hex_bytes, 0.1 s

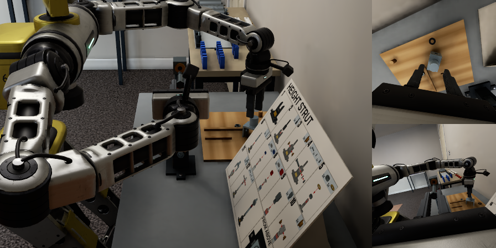R -13 379 908, -2 0 100, 100 0 2, 16. L 198 569 1180, 0 100 0, -54 0 -84, 48. Base. Camera 669, 0 46 89, 100 0 0

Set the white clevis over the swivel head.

800800800800800800FF78017FD826800800800912800800800
